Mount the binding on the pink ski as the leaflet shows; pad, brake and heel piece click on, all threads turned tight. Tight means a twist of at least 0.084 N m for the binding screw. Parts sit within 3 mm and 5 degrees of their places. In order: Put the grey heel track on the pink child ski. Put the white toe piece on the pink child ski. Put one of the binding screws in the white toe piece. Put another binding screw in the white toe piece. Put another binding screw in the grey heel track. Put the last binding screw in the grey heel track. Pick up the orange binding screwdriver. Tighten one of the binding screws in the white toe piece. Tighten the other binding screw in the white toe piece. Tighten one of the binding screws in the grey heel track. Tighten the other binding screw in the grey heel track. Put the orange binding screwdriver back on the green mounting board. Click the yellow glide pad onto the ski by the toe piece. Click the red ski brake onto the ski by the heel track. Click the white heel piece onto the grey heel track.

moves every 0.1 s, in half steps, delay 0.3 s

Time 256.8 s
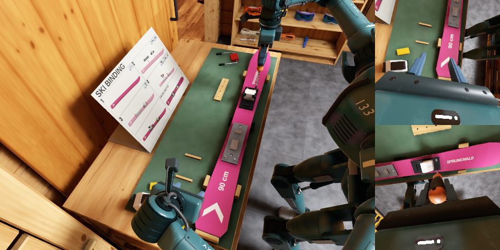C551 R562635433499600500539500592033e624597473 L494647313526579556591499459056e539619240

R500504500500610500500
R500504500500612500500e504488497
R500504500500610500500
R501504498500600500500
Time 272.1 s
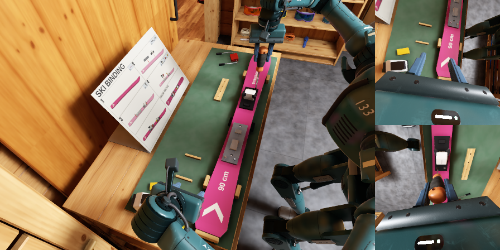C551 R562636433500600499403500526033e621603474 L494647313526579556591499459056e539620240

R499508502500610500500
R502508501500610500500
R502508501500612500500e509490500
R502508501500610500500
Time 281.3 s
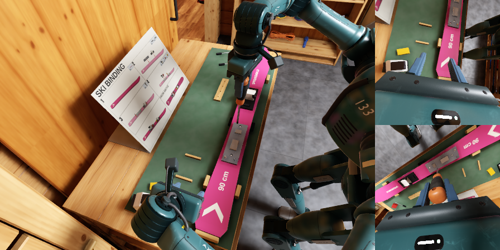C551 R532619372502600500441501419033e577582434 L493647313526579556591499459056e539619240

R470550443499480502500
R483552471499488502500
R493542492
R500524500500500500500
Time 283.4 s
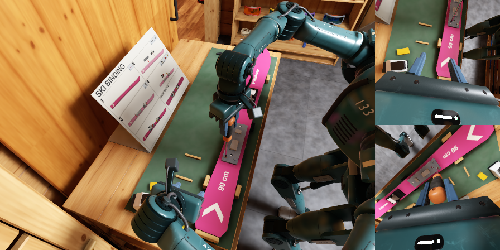C551 R522634352501600498428500431033e566589412 L494647313526579556591499459056e539619240

R500504500500604500500e508478497
R500504500500608500500
R500504500501608498500
R499504502501610498500
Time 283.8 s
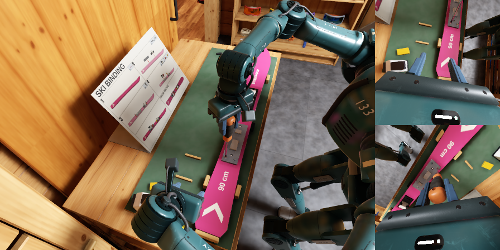C551 R522634352501600498410500457033e567588413 L494647313526579556591499459056e539619240

R499504502501608498500
R500504500500608500500
R500504500503608499500
R500504500503608499500e511474487
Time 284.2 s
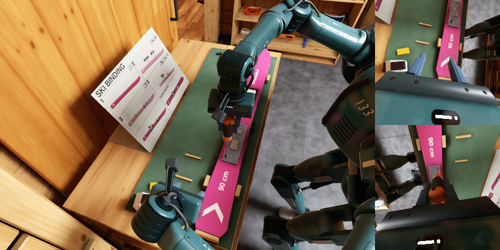C551 R522634352500600498406501535033e569583412 L494647313526579556591499459056e539620240

R501504503501608498500
R501504503500610500500
R502504501503608499500
R500504500503606499500
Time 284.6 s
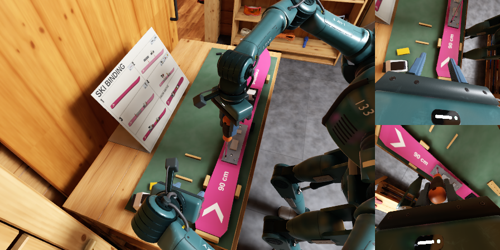C551 R522634352499600499460501592033e570579410 L494647313526579556591499459056e539619240

R502504501501608498500e513476478
R502504501501608498500
R503504499503606499500
R503504499503608499500
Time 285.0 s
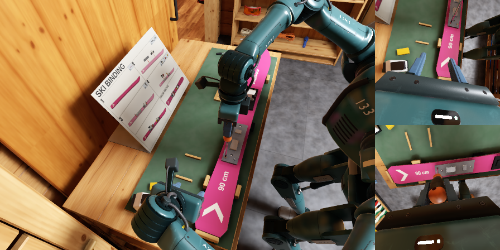C551 R522634352499600500538501592033e573574408 L494647313526579556591499459056e539619240

R502504501501608498500
R502504501501608498500
R503504499501608498500
R501502498501598498500
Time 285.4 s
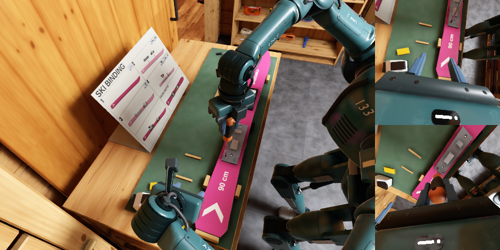C551 R522635352500600500593500536033e576569403 L494647313526579556591499459056e539619240

R501496498501548498500
R500488500501488498500
R502488501500436500500
R499494502498406499500
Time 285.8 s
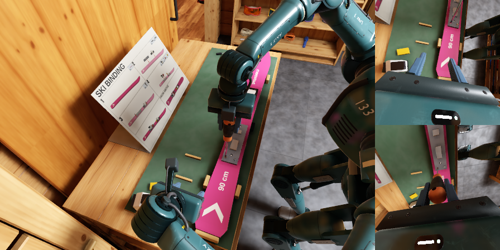C551 R522635352501600500592499461033e579565399 L494647313526579556591499459056e539619240

R499498502500392500500e488514521
R498500499499390502500
R500500500499390502500
R499500502500390500500
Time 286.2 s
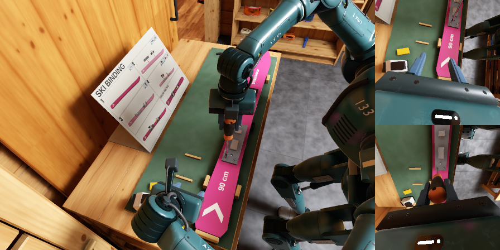C551 R522633352501600500600499496033e577567401 L494647313526579556591499459056e539619240

R498500499500390500500
R498500499500390500500
R500500500500390500500
R501500498497388501500
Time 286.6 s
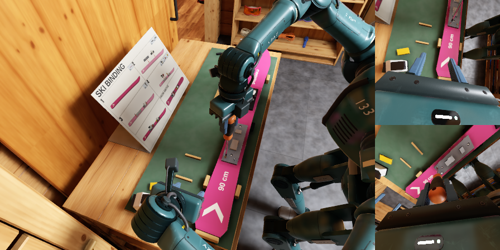C551 R522633353500600500571500570033e575571406 L494647313526579556591499459056e539619240

R501500498497390501500
R498500499500392500500e492518507
R498500499500390500500
R501500498500390500500
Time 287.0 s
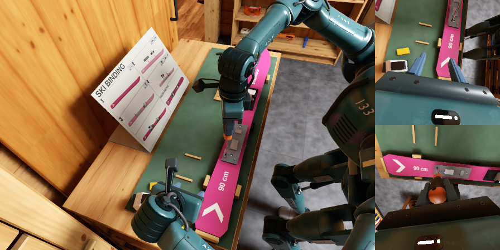C551 R522633352499600499496501600033e572576409 L493647313526579556591499459056e539619240

R500500500500390500500
R501500498499388502500
R501500498498388499500
R501500498500390500500
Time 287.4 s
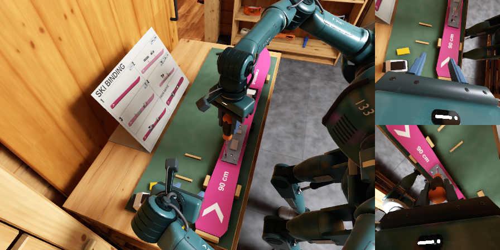C551 R522633352500600499424501565033e569581411 L493647313526579556591499459056e539619240

R500500500500390500500
R502500501500388500500
R502500501500390500500e496512500
R501502498500394500500
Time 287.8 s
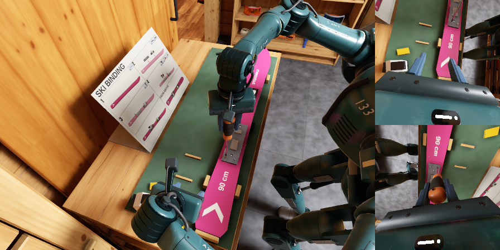C551 R522633352501600498401500489033e567586412 L493647313526579556591499459056e539619240

R501508498500418500500
R500514500498450499500
R500510500498474499500
hold
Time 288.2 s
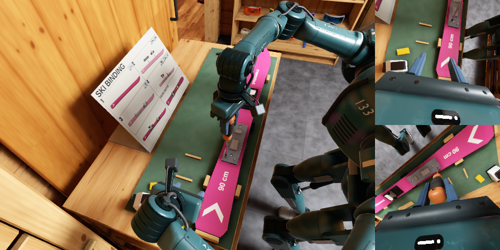C551 R522633352501600499440500420033e566589412 L494647313526579556591499459056e539619240

hold
R500504500500546500500
R500504500500590500500
R500504500500608500500
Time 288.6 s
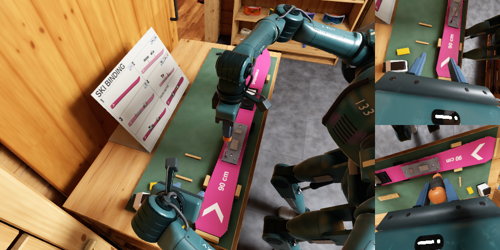C551 R522635352502600498461499408033e566591413 L494647313526579556591499459056e539619240

R500504500501610498500e507480499
R500504500501610498500
R500504500501612498500
R500504500501610498500
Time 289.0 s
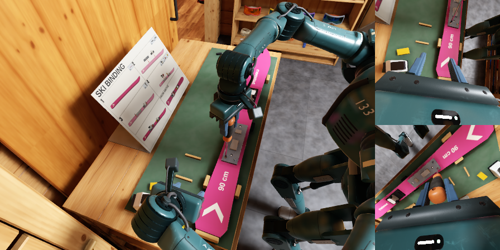C551 R522635352501600498421499439033e566589413 L494647313526579556591499459056e539619240

R499504502501610498500
R499504502501610498500
R500504500500610500500e511476492
R502504501503610499500
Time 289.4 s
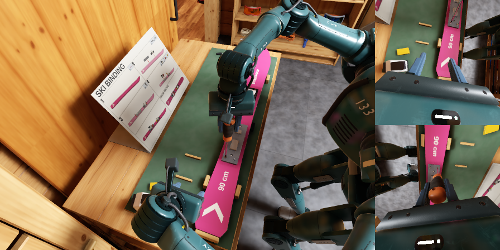C551 R522635352500600498401500515033e568585412 L494647313526579556591499459056e539619240

R502504501503610499500
R502504501501610498500
R502504501501610498500
R502504501501610498500
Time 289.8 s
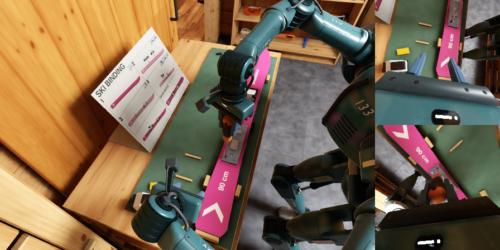C551 R522635352499600498442501582033e570580411 L494647313526579556591499459056e539620240

R502504501501608498500e512474481
R502504501501608498500
R503504499501610498500
R501504498501610498500
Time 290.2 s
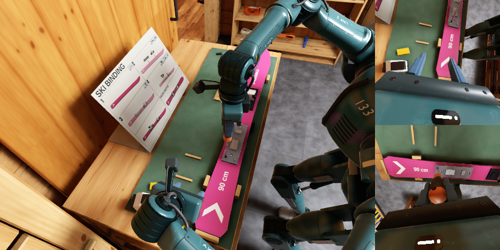C551 R522635352499600499519501598033e572576409 L494647313526579556591499459056e539620240

R501504498501610498500
R502504501501608498500
R502504501501608498500
R503504499501610498500
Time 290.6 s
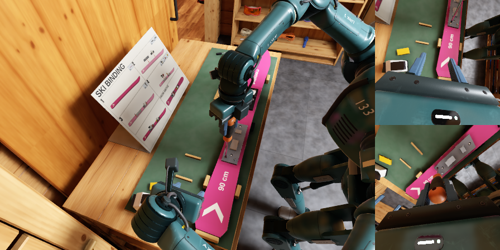C551 R522635352500600500584500554033e575571405 L494647313526579556591499459056e539619240

R501504498501598498500
R501496498501548498500
R500488500501488498500
R502488501500436500500
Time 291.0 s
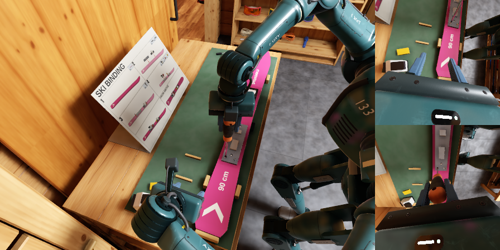C551 R522635352500600500597499476033e578567401 L494647313526579556591499459056e539619240

R499494502498406499500e491510518
R499500502500392500500
R498500499499390502500
R500500500499390502500
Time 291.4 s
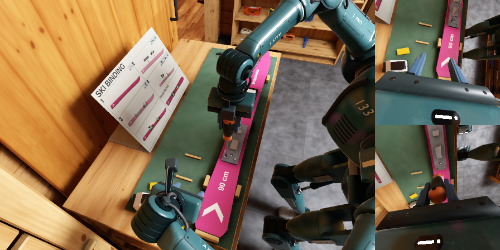C551 R522633352501600500597499477033e578566400 L493647313526579556591499459056e539619240

R499500502500390500500
R498500499500392500500
R498498499498392499500
R500500500500390500500
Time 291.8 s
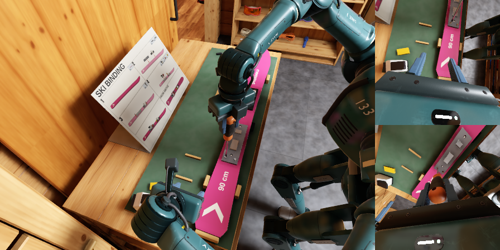C551 R522633352500600500583500555033e575570405 L493647313526579556591499459056e539619240

R500500500499388502500
R498500499499390502500
R498500499500392500500
R501500498500390500500
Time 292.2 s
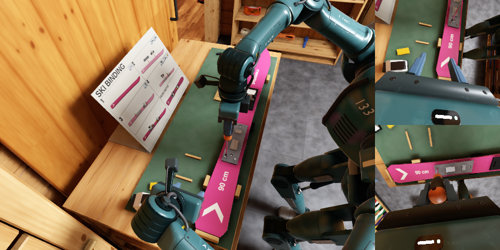C551 R522633352500600500517500599033e572575409 L493647313526579556591499459056e539619240

R501500498498390499500
R501500498498388499500e494516504
R500500500500388500500
R501500498499390502500
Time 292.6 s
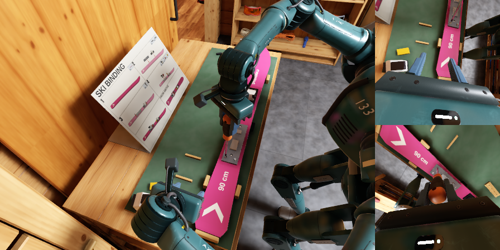C551 R522633352499600499439500580033e569581411 L493647313526579556591499459056e539619240

R501500498499390502500
R502500501500390500500
R500500500500390500500
R500500500500388500500
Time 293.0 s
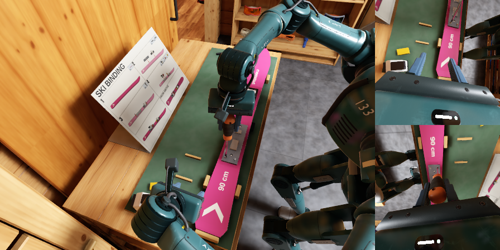C551 R522633352500600498400500509033e568585412 L493647313526579556591499459056e539619240

R501502498500394500500
R502508501500418500500
R500514500500450500500
R500510500500474500500
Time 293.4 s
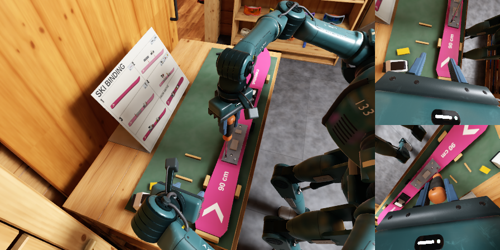C551 R522633352501600498426499433033e566589413 L493647313526579556591499459056e539619240

hold
hold
R500504500500546500500
R500504500500590500500
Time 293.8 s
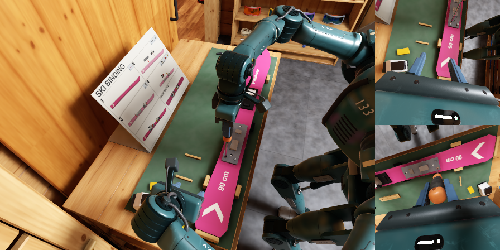C551 R522635352501600499461499408033e565591413 L494647313526579556591499459056e539619240

R500504500500608500500e506482501
R498504499501610498500
R498504499501610498500
R500504500500610500500
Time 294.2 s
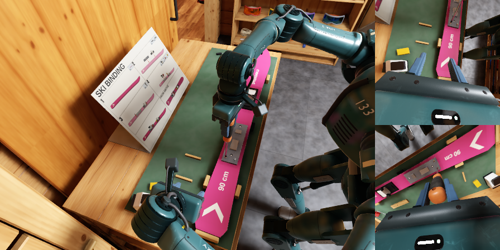C551 R522635352501600498434499425033e566590413 L494647313526579556591499459056e539619240

R500504500500610500500
R499504502500612500500e508478497
R500504500501610498500
R500504500501610498500
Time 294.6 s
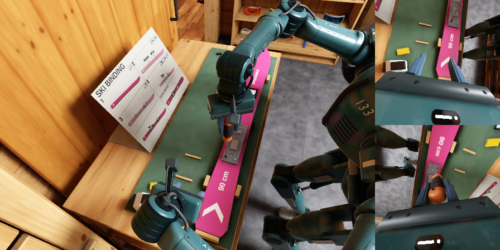C551 R522635352500600498400500494033e567587413 L494647313526579556591499459056e539619240

R500504500501610498500
R502504501500610500500
R502504501500610500500e512474490
R500504500501612498500
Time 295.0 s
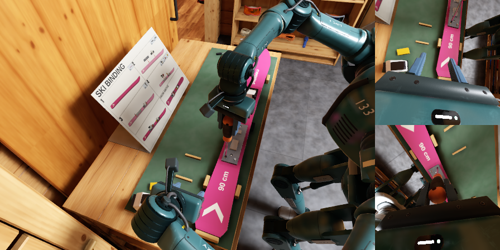C551 R522635352500600498427501568033e569582412 L494647313526579556591499459056e539619240

R500504500501610498500
R502504501501610498500
R502504501501608498500
R502504501501608498500
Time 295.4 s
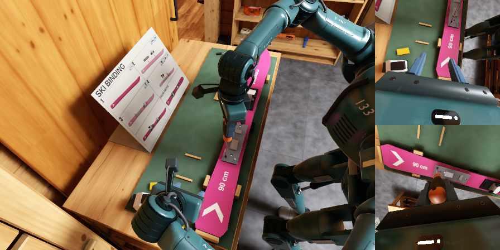C551 R522635352499600499499501600033e571577410 L494647313526579556591499459056e539619240

R503504499501610498500e512476477
R501504498501608498500
R501504498501610498500
R501504498501610498500
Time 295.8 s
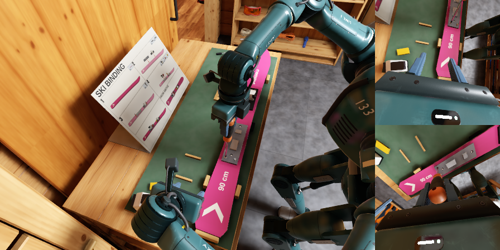C551 R522635352499600499572501570033e573573407 L494647313526579556591499459056e539619240

R503504499501610498500
R503504499501600498500
R500496500501548498500
R500488500501488498500
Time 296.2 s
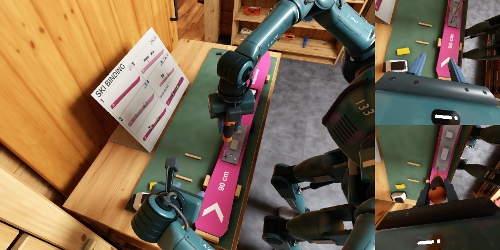C551 R522635352500600500600500497033e576568402 L494647313526579556591499459056e539619240

R500488500500436500500
R499494502499404502500
R499500502500394500500
R500500500500392500500
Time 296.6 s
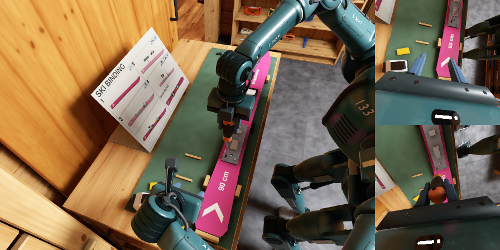C551 R522634352502600500592499462033e578567400 L493647313526579556591499459056e539619240

R498500499498390499500e489518517
R500500500498390499500
R500500500499388502500
R500500500499388502500
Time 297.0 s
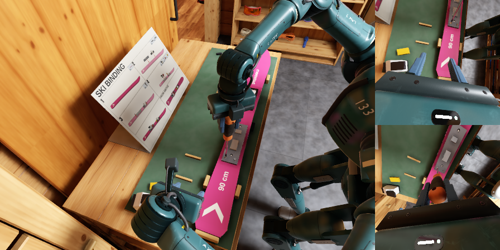C551 R522634352500600501593499536033e575570404 L493647313526579556591499459056e539619240

R498500499499390502500
R498500499500390500500
R500500500500388500500
R500500500498390499500
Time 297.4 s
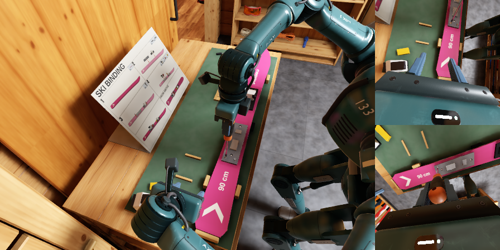C551 R522634352500600500537500593033e572575408 L493647313526579556591499459056e539619240

R501500498498390499500
R501500498499392502500
R501500498499390502500e494514504
R500500500500390500500
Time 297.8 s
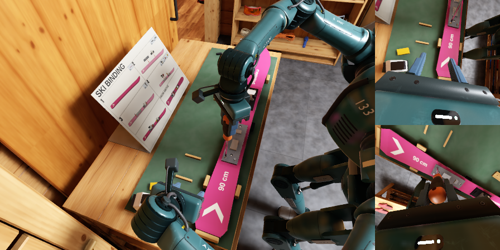C551 R522634352500600499456501590033e570580411 L493647313526579556591499459056e539619240

R498500499500392500500
R500500500500390500500
R503500499500388500500
R503500499500388500500
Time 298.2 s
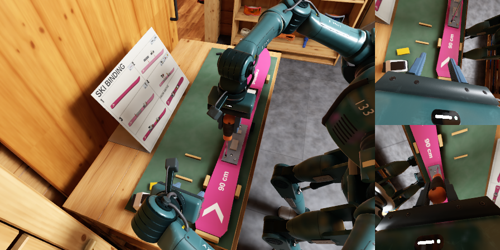C551 R522634352500600498404500529033e568584412 L494647313526579556591499459056e539619240

R501500498500390500500
R500500500500396500500
R500508500498420499500
R500514500500448500500
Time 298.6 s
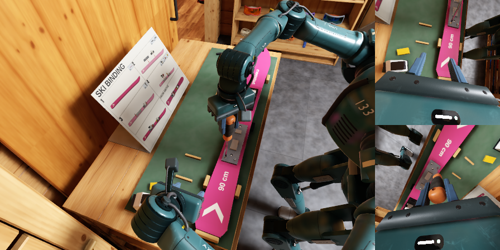C551 R522634352501600498414500449033e566589413 L493647313526579556591499459056e539619240

R500512500500474500500
hold
hold
hold
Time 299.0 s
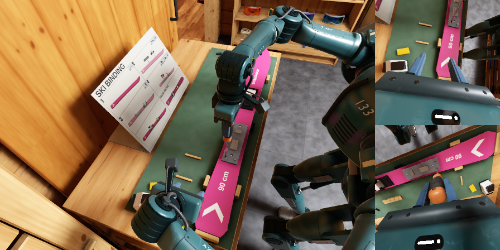C551 R522635352502600499458499409033e565592413 L493647313526579556591499459056e539619240

R500504500500546500500
R500506500500590500500e505484503
R500506500500610500500
R500506500500610500500
